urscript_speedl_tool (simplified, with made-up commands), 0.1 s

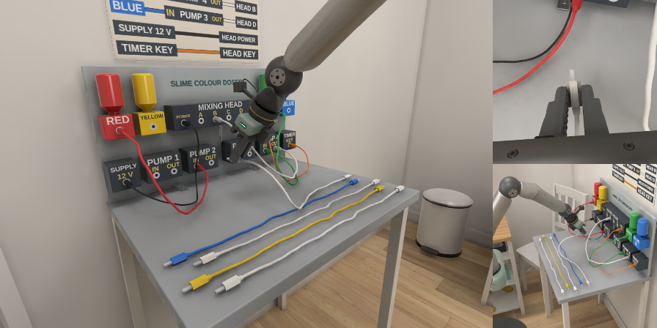R -29 165 629, -47 83 31, 56 1 83, 14. Camera 287, -1 28 96, 100 4 0

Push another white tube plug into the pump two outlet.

speedl(in_tool([0.070, 0.059, 0.181, -0.29, -0.08, 0.55]), a=5)
rq_move(254)
